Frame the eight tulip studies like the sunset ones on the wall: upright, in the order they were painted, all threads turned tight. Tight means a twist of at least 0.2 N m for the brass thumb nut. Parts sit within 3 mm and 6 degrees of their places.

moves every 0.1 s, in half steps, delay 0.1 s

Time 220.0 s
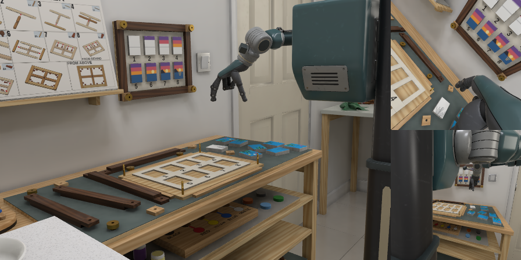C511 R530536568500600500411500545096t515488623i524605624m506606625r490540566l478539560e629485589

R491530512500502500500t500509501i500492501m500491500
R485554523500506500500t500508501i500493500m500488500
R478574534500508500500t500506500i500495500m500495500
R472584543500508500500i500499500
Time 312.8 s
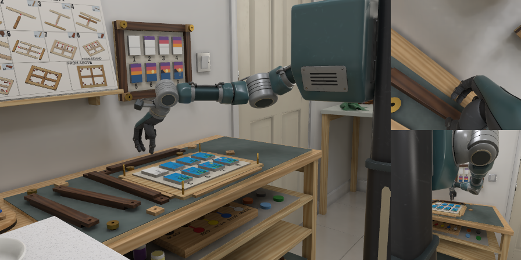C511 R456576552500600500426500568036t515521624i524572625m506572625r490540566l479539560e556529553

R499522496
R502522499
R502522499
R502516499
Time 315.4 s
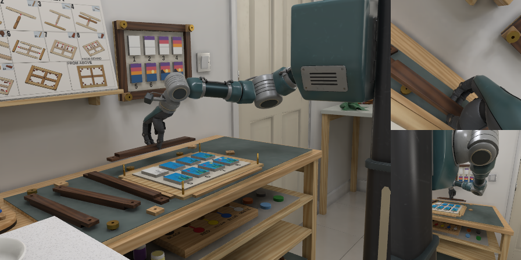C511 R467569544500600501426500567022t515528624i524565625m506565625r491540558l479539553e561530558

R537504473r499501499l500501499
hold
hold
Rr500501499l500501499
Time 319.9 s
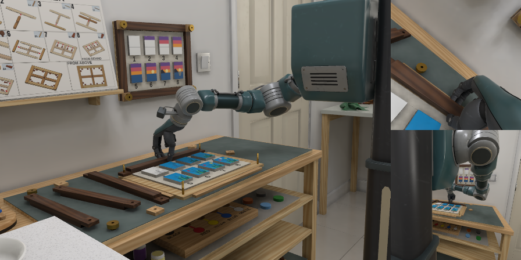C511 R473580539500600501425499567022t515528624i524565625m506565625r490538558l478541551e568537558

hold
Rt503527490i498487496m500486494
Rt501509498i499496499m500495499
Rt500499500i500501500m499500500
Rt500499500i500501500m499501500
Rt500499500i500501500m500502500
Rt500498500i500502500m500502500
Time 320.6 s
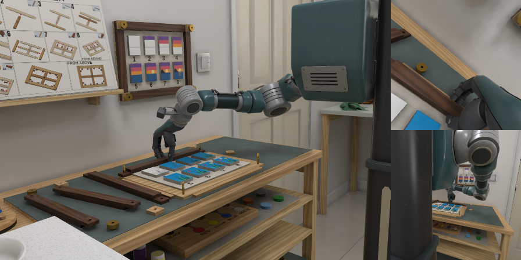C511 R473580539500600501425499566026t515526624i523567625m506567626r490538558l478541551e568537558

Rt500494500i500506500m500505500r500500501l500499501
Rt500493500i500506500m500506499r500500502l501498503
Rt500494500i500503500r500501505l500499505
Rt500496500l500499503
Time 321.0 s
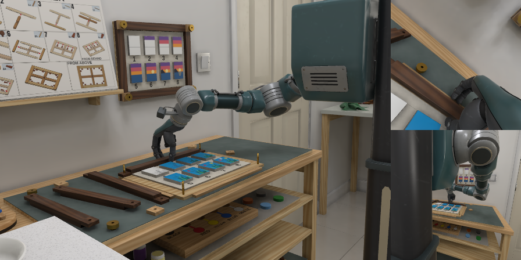C511 R473580539500600501425499566037t515520624i523573625m506572625r490538560l479540553e568537558

hold
R502494499r500500502l500500502
R502486499r500500502
R499470498499498498500t500501500r500501501
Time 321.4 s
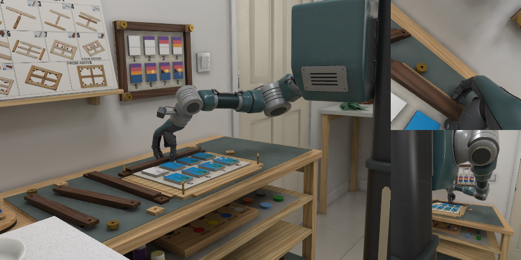C511 R474580540500600501425499566040t515518624i523573625m506574625r490539564l478539556e568537558

R499460498t500502500r500501501l501500502e490478510
R500450497500500500500m501500500r500501501e488474511
R500446497t500502500
R500456497l500500501
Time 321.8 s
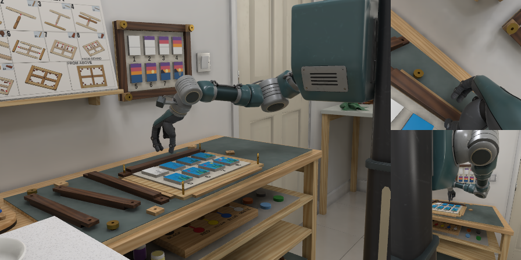C511 R474571540500600500425500566039t515519624i523573625m506574625r490540566l479539559e567534560

R500470497
R500486497
hold
hold
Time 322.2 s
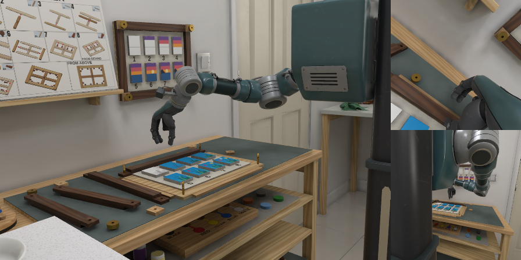C511 R473566540500600500425500566038t515520624i523573625m507574625r490540566l479539559e566531561

B500501500
B500506500
B500516500
B500528500
B501539501
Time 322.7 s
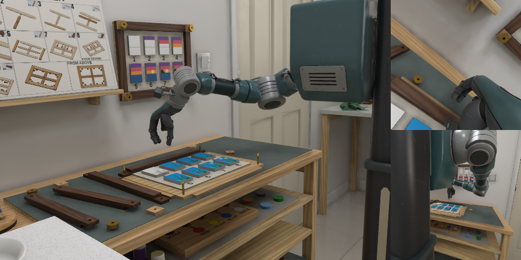C511 R471566537500600500425500566038t515520624i523573625m507574625r490540566l479539559e564531559

B501549501
B501556501
B501561501
B501563501
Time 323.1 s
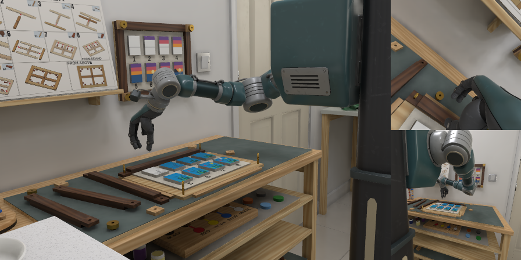C511 R456566521500600500425500566038t515520624i523573625m507574625r490540566l479539559e550531545

B501564501
B501562501
B501558501
B501552501
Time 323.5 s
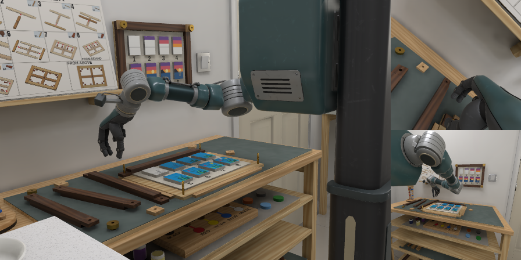C511 R437566502500600500425500566038t515520624i523573625m507574625r490540566l479539559e531531526

B501544500
B500534500
B500523500
B500512500
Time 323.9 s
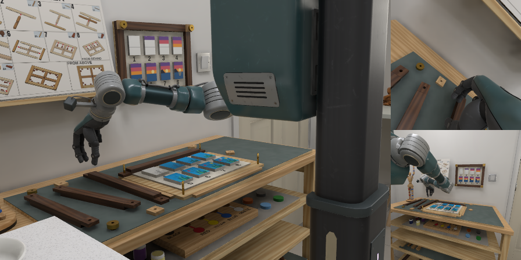C511 R424566489500600500425500566038t515520624i523573625m507574625r490540566l479539559e518531512

hold
hold
hold
hold
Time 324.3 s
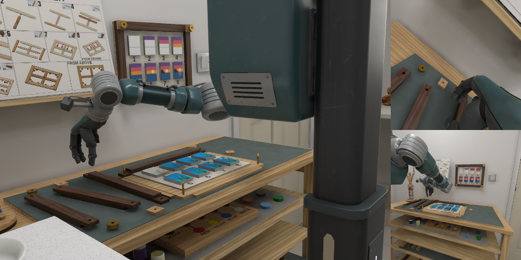C511 R424566488500600500425500566038t515520624i523573625m507574625r490540566l479539559e516531510

hold
R505496496500492500500 B500500500
R510492497500482500500t500504500i500498500m500498500
R517492500500466500500t500501500i500499500m500499500
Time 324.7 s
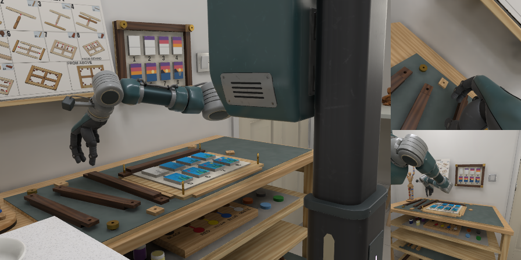C511 R424566488500600500422500563038t515520624i523573625m507574625r490540566l479539559e516531511

R524496500500454500500t500503500i500498500m500498500
R532498499500442500500t500499500i500501500m500500501
R535500497500434500500
R535500497500430500500e555482542
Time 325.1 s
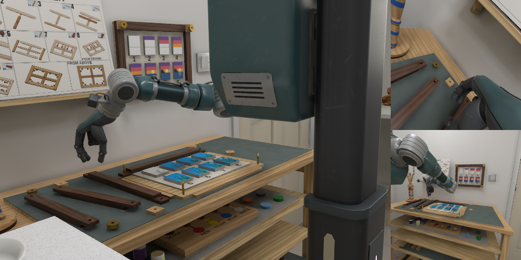C511 R430565488500600500405500532035t515522624i523572625m507572626r490540566l479539559e525530517

R535500497500430500500e550476538
R536498499500430500500m500500499
R536500499500430500500
R536510499500430500500
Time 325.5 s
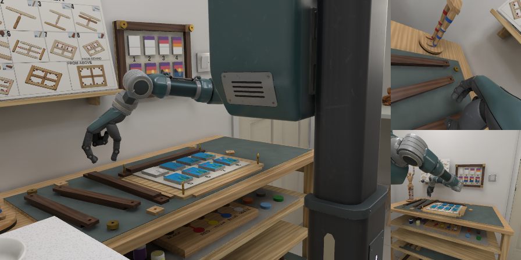C511 R437565488500600501402500481036t515521624i523573625m507572625r490540566l479539559e535526525

R535522497500430500500
R530536498500436500500
R528546497499446498500
R520540498499460498500
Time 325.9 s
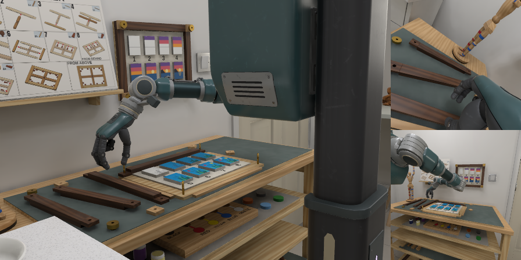C511 R444570488500600500421500438036t515521624i523573625m507572625r490540566l479539559e540525528

R515526497500472500500
R508512497
hold
R499500498500500500500
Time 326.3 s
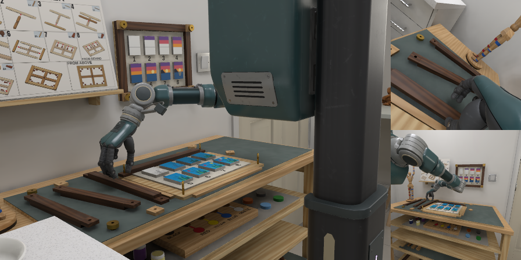C511 R447575488500600500433500426036t515521624i523573625m507572625r490540566l479539559e540527526

hold
hold
R501504494
R500512493502500499500
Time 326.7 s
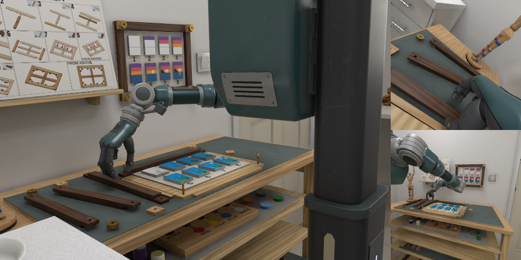C511 R447575488500600500433500426036t515521624i523573625m507572625r490540566l479539559e540527526

R500518493
R498522494
R499522496
R500520497
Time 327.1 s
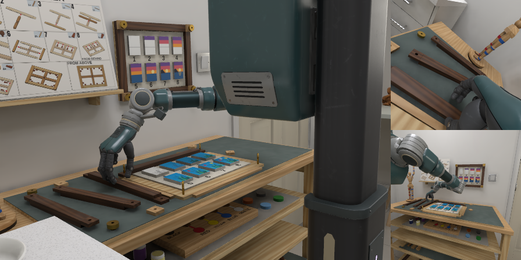C511 R447580487500600500433500426036t515521624i523573625m507572625r490540566l479539559e540529525

R499514498
R499508498
R500504497
hold
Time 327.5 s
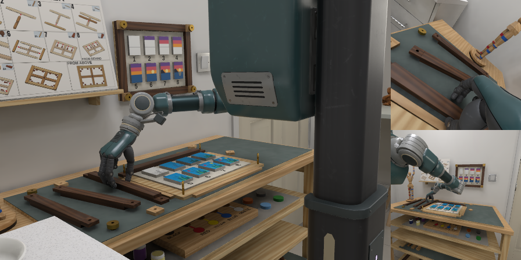C511 R446582488500600500433500426036t515521624i523573625m507572625r490540566l479539559e540530525

hold
Rt500504500i500495500m500496500
hold
Rt500504500i500495500m500496500
Rt500505500i500495500m500496500
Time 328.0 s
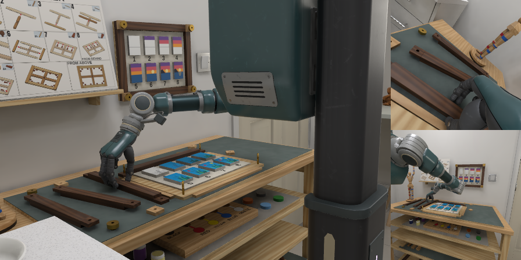C511 R447582488500600501433501426031t515522624i523568625m507569625r490540566l479539559e540530525

Ri500495500m500496500
Rt500506500i500495500m500496500
Rt500503500i500500499m500496501
Rt500502499m500495500
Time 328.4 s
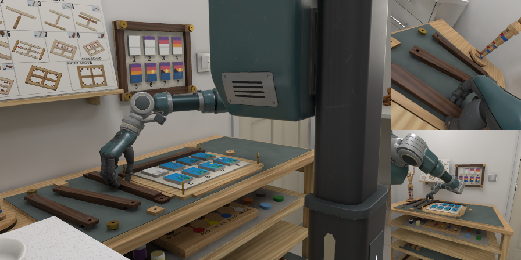C511 R447582488500600501433501426026t515523625i524564626m507564625r490540566l479539559e540530525

Rt501510498i500495499m499498499
Rt502524493i499488497m499492495r500501498l500500498
Rt503536487i498483495m499486493r500500497
Rt504538484i497481493m499484492r500500497l501500497
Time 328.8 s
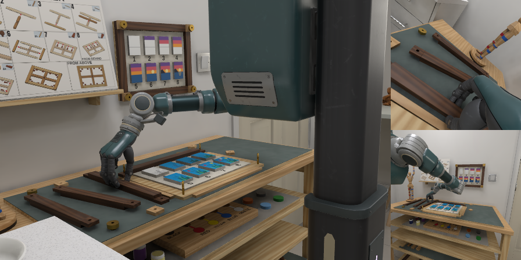C511 R446582488500600500433501426023t515525624i524563625m506563625r490541565l479539558e539530525

R500496497t504537485r500500497
R500488497r500500497l501501498
R500474497r500500497l500500498
R500458497r500500497l500500498
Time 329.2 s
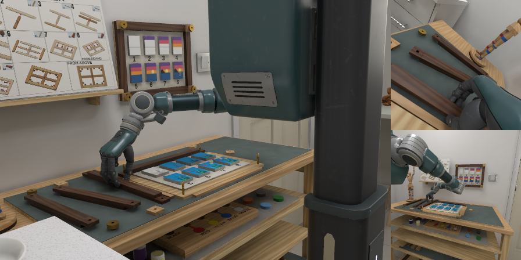C511 R447581488500600500433500426022t515526624i524563625m506563625r490540561l479540555e540530525

R504444499500496500500
R514436499500490500500r500501497l500501498e500468517
R533442501500482500500
R550456504500470500500
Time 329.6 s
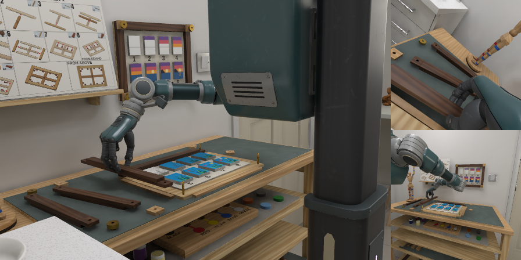C511 R449570488500600500436500423022t515526624i524563625m506563625r490541558l479540553e540525527

R567474503500460500500r499501499l500501499
R578488505500452500500
R586498507502448499500
R587500508500446497500r500502499
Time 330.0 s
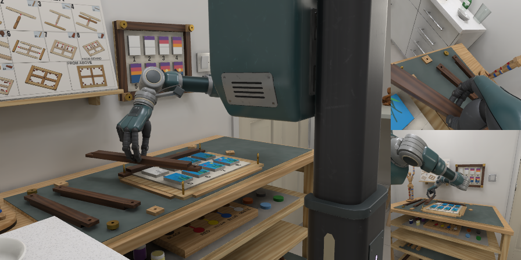C511 R463565489499600500462500408022t515526624i524563625m506563625r490542557l478541552e547522531

R586500507500446497500
R586500507499446498500
R586500507500446500500e537486510
R587502508500446500500
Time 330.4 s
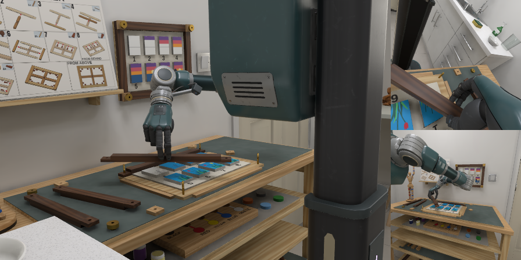C511 R481565492499600500500500400022t515526624i524563625m506563625r490543556l478542551e555521533

R587500508500446497500i496480492
R588500505500446497500
R586500507500446497500
R588502505502448499500
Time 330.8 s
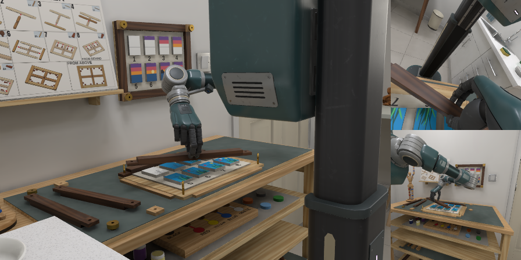C511 R499565494499600500538501407022t515526624i523563625m505563625r490543556l478542551e563519534

R584506506502450499500
R576512506500454497500
R558516505500464497500
R538516502500474500500
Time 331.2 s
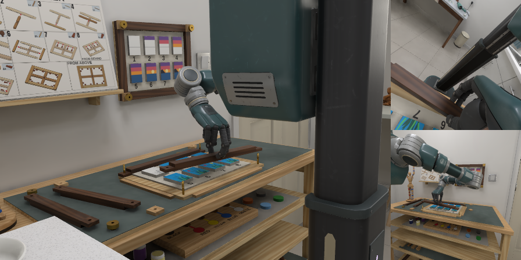C511 R516566495499600500567500426022t515526624i523563625m505563625r490543556l478542551e572517535

R523512498500486500500
R510506497500494497500
hold
hold
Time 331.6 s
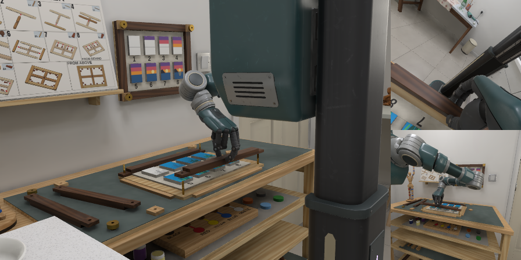C511 R520569496500600500574500432022t515526624i523563625m505563625r490543556l478542551e575517534

hold
Rr500496501
hold
Rr500496502
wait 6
R500500497
R502504499503500498500
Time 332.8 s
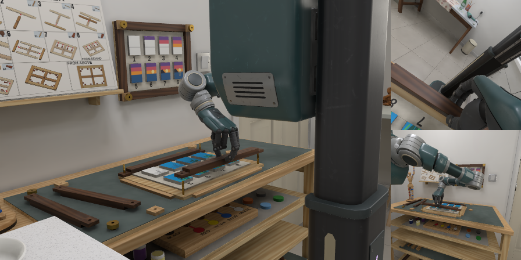C511 R520569496500600500573500432022t515526624i523563625m505563625r490538558l478542551e574517534

R502506499
R500508497
R500508497
R500510497
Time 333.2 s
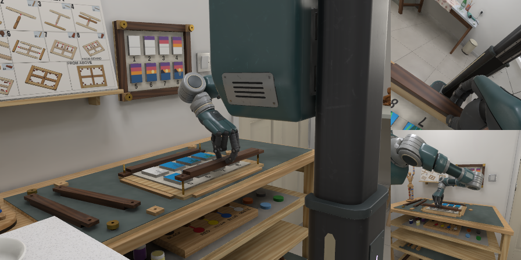C511 R521570496501600501573500432022t515526624i523563625m505563625r490538558l478542551e574518534

R500512497
R500512497
R500512497
R500510497
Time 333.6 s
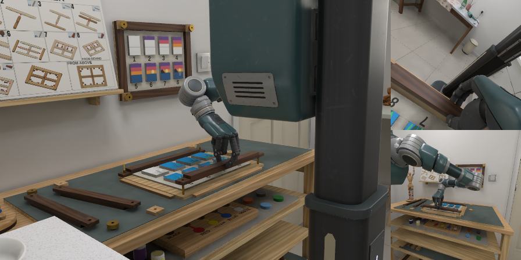C511 R521573496501600501574500432022t515526624i523563625m505563625r490538558l478542551e574519534

R500506497
hold
hold
hold
R498502497500500497500
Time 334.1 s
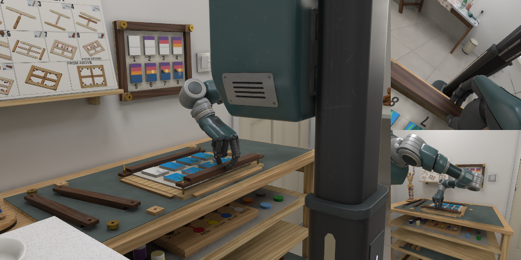C511 R521574496501600501573500432022t515526624i523563625m505563625r490538558l478542551e574520534

R496504498500500493500
R498506497
R499506498
R500508497
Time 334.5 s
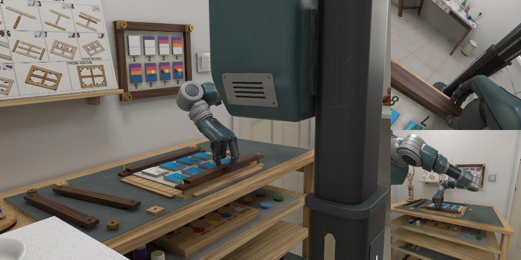C511 R520575496505600501573497432022t515526624i523563625m505563625r490538558l478542551e572521533

R500508497
hold
hold
hold
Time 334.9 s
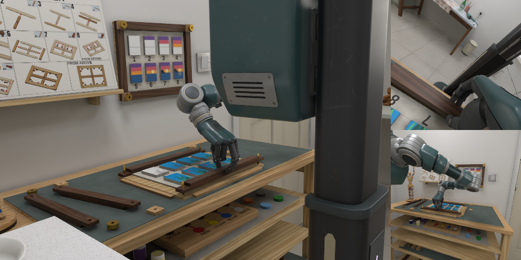C511 R520577496505600501573497432022t514526624i523563625m505563625r490538558l478542551e572521533

R502504496498500501500
R502508496
R503510498
R500510497e501496502
R500508497
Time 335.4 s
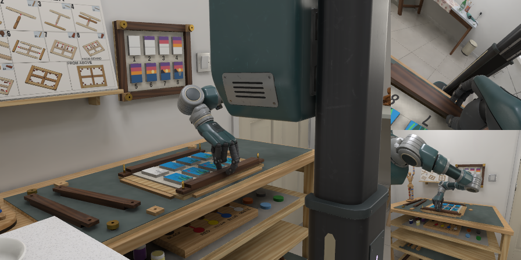C511 R521578496504600500573497432022t514526624i523563625m505563625r490538558l478542551e573522533

R500506497
hold
hold
Rt503528490i498485494m500488494
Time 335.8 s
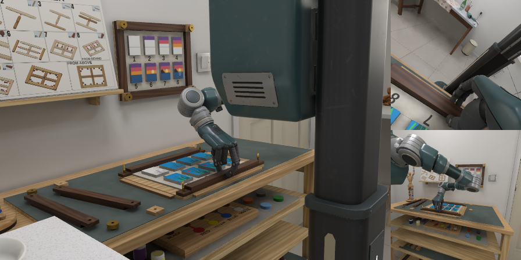C511 R521580496504600500573497432022t514526624i523563625m505563625r490538558l478542551e573521533

Rt501510498i499495499m500496499
Rt500499500i500501500m500501500
Rt500499500i500501500m500501500
Rt500499500i500501500m500501500
Rt500498500i500502500m500502500
